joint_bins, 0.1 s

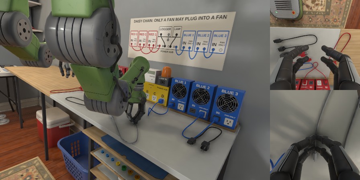R joints -24 1 23 83 129 135 0, 453 -30 16, 0 -1 -100, -90 44 -1, 0, tips 19 -2 147, 18 8 148, -18 6 147, -18 -6 147. L joints 44 -22 70 72 114 159 -21, 370 454 156, 9 0 -100, 0 100 0, 34, tips 18 25 147, 18 -25 147, -18 -25 147, -18 25 147. Torso joints 751. Base. Camera -83 -460 344, 75 62 -26, 65 -75 9

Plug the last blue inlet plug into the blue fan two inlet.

125 132 127 124 131 125 120 1 128 128 128 128 128 128 128 128 128 128 128 128 128 128 128 128 128 128 128 68 128 128 128 128 128 128 128 128 128 128 128 128 128 128 128 128
